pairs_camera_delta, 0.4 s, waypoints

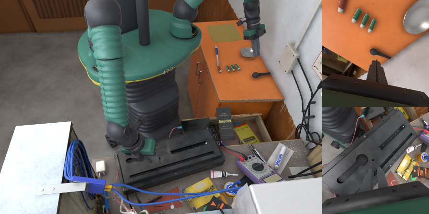R -29 197 914, 36 51 78, 92 -5 -40, 13. L 518 -289 1317, 28 84 46, 84 -45 31, 1. Base. Camera 942, 0 -63 -77

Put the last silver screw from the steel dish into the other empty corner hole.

R: position x=+98 y=-40 z=+19 rotation rx=+16.9 ry=+20.3 rz=+19.3 | L: position x=-11 y=+80 z=-98 rotation rx=-11.0 ry=-8.3 rz=-7.0 grip=-1 | base forward=+0 left=+0 turn_left=+0.0
